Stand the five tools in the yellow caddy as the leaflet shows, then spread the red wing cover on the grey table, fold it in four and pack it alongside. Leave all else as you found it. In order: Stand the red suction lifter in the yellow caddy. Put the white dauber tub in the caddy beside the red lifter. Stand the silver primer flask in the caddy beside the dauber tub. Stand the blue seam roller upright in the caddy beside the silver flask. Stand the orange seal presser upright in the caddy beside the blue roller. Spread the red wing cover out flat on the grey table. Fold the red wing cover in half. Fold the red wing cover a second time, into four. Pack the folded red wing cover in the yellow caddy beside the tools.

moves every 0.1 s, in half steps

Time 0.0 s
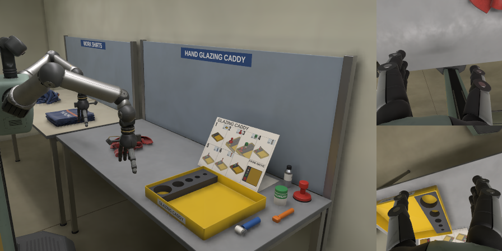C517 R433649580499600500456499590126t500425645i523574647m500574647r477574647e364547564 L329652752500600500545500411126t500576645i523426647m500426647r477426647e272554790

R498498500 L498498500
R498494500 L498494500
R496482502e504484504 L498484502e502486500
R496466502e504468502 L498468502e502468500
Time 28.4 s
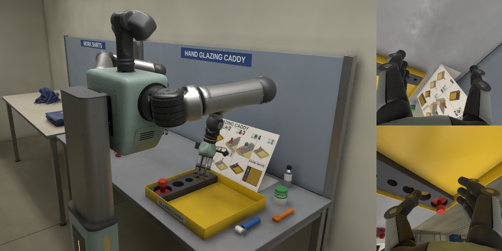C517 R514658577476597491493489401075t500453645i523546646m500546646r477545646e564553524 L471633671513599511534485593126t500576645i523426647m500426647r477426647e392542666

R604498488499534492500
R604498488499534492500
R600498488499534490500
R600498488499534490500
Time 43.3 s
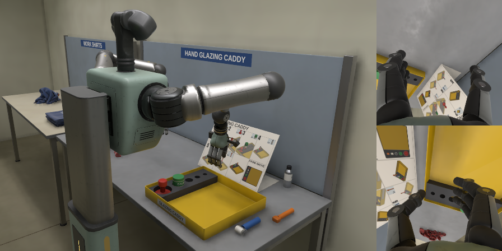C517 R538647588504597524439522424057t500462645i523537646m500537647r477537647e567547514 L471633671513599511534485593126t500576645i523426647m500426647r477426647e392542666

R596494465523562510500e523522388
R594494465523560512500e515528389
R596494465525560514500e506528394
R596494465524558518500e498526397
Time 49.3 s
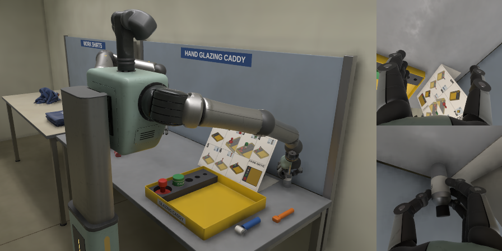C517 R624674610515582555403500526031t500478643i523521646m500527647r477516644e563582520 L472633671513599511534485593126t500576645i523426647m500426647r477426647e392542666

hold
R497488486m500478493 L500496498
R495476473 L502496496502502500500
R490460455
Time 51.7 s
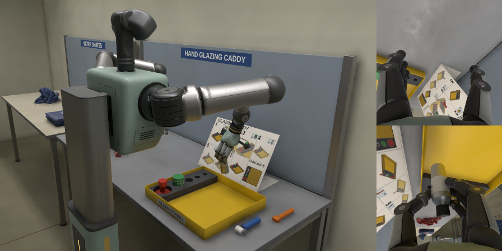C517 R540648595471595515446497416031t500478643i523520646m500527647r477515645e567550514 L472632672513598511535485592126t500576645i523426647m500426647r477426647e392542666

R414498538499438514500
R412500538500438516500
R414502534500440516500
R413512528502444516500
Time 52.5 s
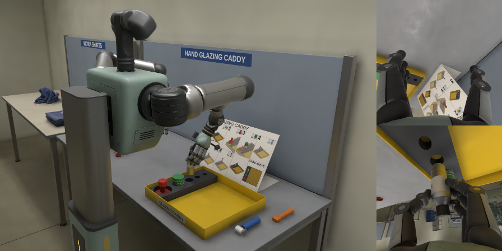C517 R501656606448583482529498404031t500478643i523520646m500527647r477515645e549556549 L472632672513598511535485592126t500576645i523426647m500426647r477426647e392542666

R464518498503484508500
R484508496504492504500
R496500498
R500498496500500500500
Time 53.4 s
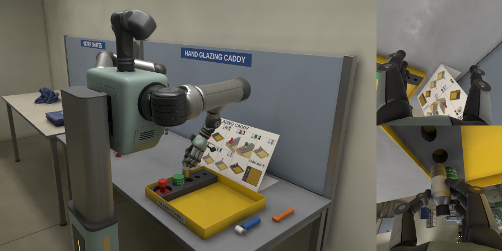C517 R498658606446582481534500406031t500478643i523520646m500527647r477515645e546558552 L472632671513598511535485592126t500576645i523426647m500426647r477426647e392542666

Rt500521492m500476491 L501496494
hold
hold
hold
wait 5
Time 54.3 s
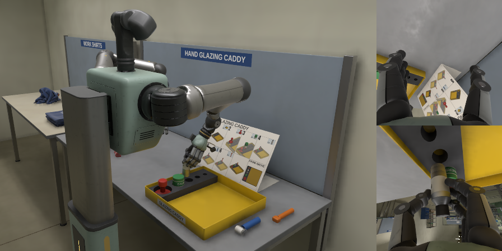C517 R498658606446582481534500406031t500478644i523520646m500526647r477515645e546558552 L472632671513598511535485592126t500576645i523426647m500426647r477426647e392542666

R506504499498500496500
R512510499497500492500
R512518499495500489500
R510524497495500489500
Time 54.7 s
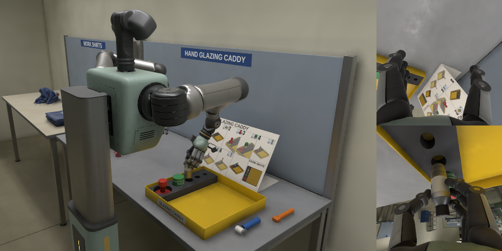C517 R500661606451584479534496406031t500478644i523520646m500526647r477515645e544558555 L472632671513598511535485592126t500576645i523426647m500426647r477426647e392542666

R506522497
R502518496500500498500
R500514496
R500510496
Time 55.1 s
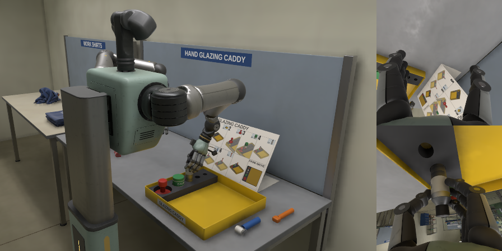C517 R501665606453585478534494406031t500477644i523520646m500526647r477515645e542560556 L472632671513598511535485592126t500576645i523426647m500426647r477426647e392542666

hold
hold
hold
R498502498
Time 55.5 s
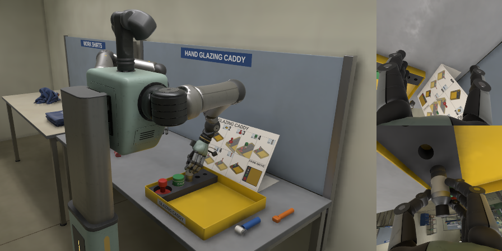C517 R501666606453585478534494406031t500477644i523520646m500526647r477515645e542561556 L472632671513598511535485592126t500576645i523426647m500426647r477426647e392542666

R500506498
R500512496
R500516496
R498520496
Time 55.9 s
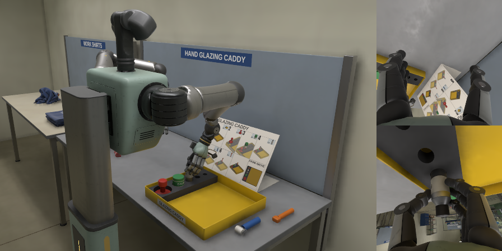C517 R501669606453585478534494406031t500477644i523520646m500526647r477515645e542563557 L472632671513598511535485592126t500576645i523426647m500426647r477426647e392542666

R500520496
R500514496
R498508498t500516495i500491497m500482494r500497499
Rt500506498i500497499m500494498r500499499
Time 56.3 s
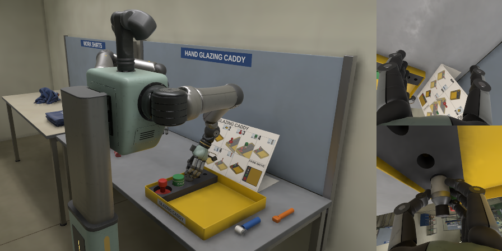C517 R501673606453585478534494406031t500477644i523520646m500526647r477515645e541565557 L472632671513598511535485592126t500576645i523426647m500426647r477426647e392542666

Rt500499500i500501500m500501500r500501500
R500498496
Rt500499500i500501500r500501500
Ri500501500m500501500r500501500
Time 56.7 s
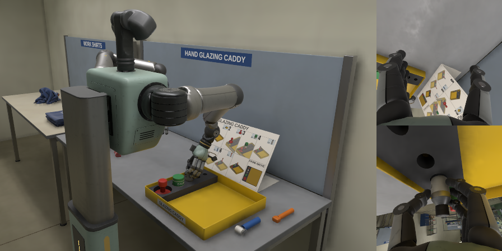C517 R501673606453585478534494406035t500475644i523521646m500528647r477516645e541565557 L472632671513598511535485592126t500576645i523426647m500426647r477426647e392542666

Rt500497500i500503500m500503500r500504500
Rt500492500i500510500m500507500r500511501
Rt500487500i500515500m500509499r500520501
Rt500490500i500511500r500516501
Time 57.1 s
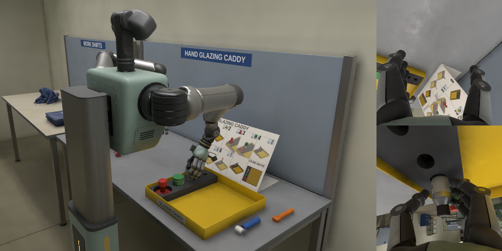C517 R501673606453585478534494406050t500468644i523532646m500535647r477529646e541565557 L472632671513598511535485592126t500576645i523426647m500426647r477426647e392542666

Rt500494501m500503500r500510501
Rm500499500
hold
hold
R498486496
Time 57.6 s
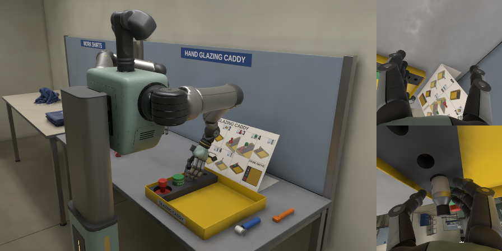C517 R501672606453585478534494406054t500464645i523535646m500536646r477535646e541565557 L472632671513598511535485592126t500576645i523426647m500426647r477426647e392542666

R498472496
R500450498
R500434496
R500426496
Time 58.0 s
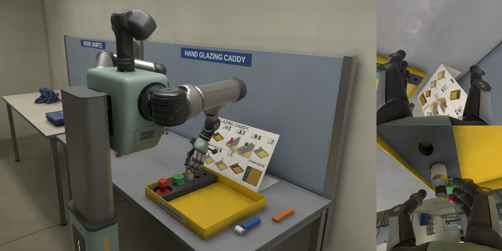C517 R501663606453585478534494406054t500464645i523535646m500535646r477535646e543559556 L472632671513598511535485592126t500576645i523426647m500426647r477426647e392542666

R498426498
R498444498
R498464496
R498482496
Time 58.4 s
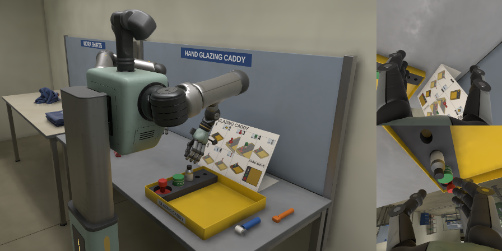C517 R500650606453586478534494406054t500464645i523535646m500535646r477535646e545551553 L472632671513598511535485592126t500576645i523426647m500426647r477426647e392542666

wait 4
R500500496
hold
hold
hold
Rt500498501i500504501m500502501r500504501
Rt500488503i500518502m500511503r500518502
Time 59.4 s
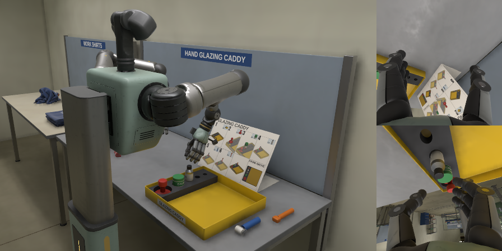C517 R501650606453585478534494406055t500463645i523535646m500536647r477535647e545551553 L472632671513598511535485592126t500576645i523426647m500426647r477426647e392542666

Rt500477504i500539500m500525503r500539499
Rt500467500i500555489m500530500r500554488
Rt500470497i500549482m500529497r500549482
Rt500479496i500526487r500526488
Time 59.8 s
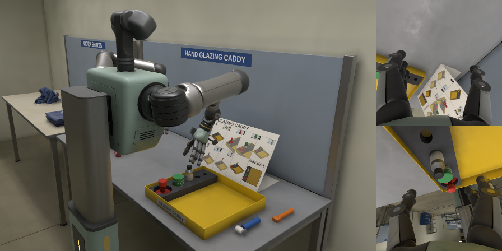C517 R501650606453585478534494406111t500436648i523588641m500565649r477586641e545551553 L472632671513598511535485592126t500576645i523426647m500426647r477426647e392542666

Ri500511492m500509498r500514491
Ri500506495r500506495
Ri500506495r500506495
R505500490502498498500t500502500i500507494m500497500r500505496
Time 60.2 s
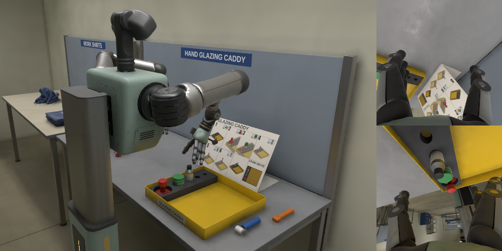C517 R501650606453585478534494406126t500425645i523597634m500574647r477599631e545551553 L472632671513598511535485592126t500576645i523426647m500426647r477426647e392542666

R512500479t500505500m500493500r500503498
R524502460507496495500m500495500
R538504437511492491500t500504500m500496500
R548502422511490489500t500503500m500496500e542472440
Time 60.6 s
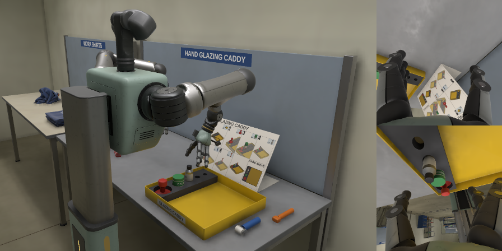C517 R506651598457588480537497407120t500430645i523602629m500568647r477603629e551549546 L472632671513598511535485592126t500576645i523426647m500426647r477426647e392542666

R553502415513488487500t500503500e541466432
R553502413513488487500t500503499
R555500413511488487500t500501500m500497500
R555500411510488485500t500508502i500498502m500486502r500497503
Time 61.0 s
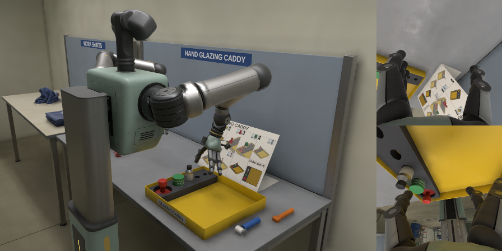C517 R518652580467593486545502411112t500433645i523603629m500563647r477603629e560542529 L472632671513598511535485592126t500576645i523426647m500426647r477426647e392542666

R555500411510488485500t500501500i500499500m500501500r500500499
R555498411510488485500t500505501m500495501r500499501e529494410
R555498411510488485500t500498499i500501499m500507499r500501499e530514398
R557498411512486485500t500498499m500505499r500503497e525520390
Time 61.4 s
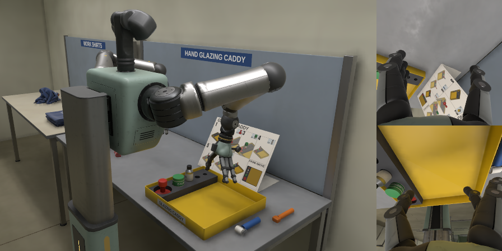C517 R531652561479597491553504415105t500437646i523599633m500559648r477600631e567540508 L472632671513598511535485592126t500576645i523426647m500426647r477426647e392542666

R557500411510486485500i500502498r500502498e517520389
R555500411510488485500i500504496r500502498e507520386
R553500413510488485500m500501499r500503497e500528379
R555502411510488485500i500503498e488534376
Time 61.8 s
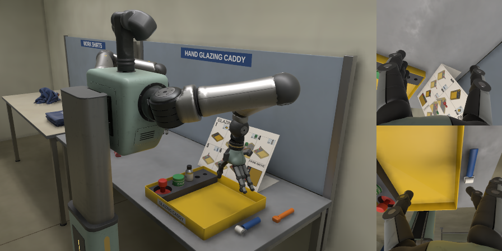C517 R544652543491600498562505422111t500435645i523599632m500564647r477600631e569545481 L472632671513598511535485592126t500576645i523426647m500426647r477426647e392542666

R553508413510488485500e478534377
R550520418510488485500i500504496e469546384 L498498498
R545538426507490487500i500502498e467550402
R541552434505492488500e468554420
